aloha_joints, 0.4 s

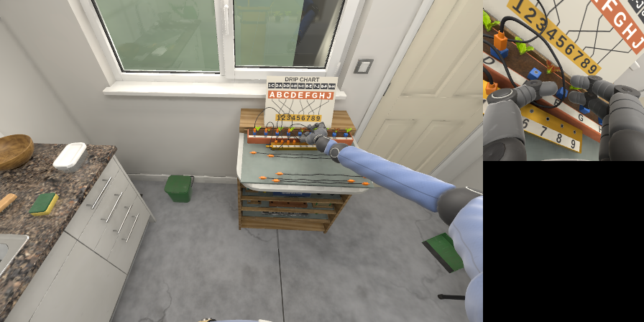R joints 51 42 -73 72 4 -30 131, 1105 -387 942, 91 -3 -42, 21 -82 53, 19, tips 0 -22 159, 15 20 160, -15 20 160. Torso joints 896. Base. Camera 138 -6 1711, 68 2 -73, 2 -100 0
[0.890, 0.736, -1.282, 1.260, 0.071, -0.525, 2.287, 0.12, 0.000, -0.022, 0.159, 0.015, 0.020, 0.160, -0.015, 0.020, 0.160, 0.896, 0.000, 0.000, 0.000]

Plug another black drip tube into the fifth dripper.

[0.891, 0.733, -1.281, 1.255, 0.070, -0.523, 2.286, 0.04, 0.000, -0.015, 0.159, 0.015, 0.013, 0.160, -0.015, 0.013, 0.160, 0.896, 0.000, 0.000, 0.000]
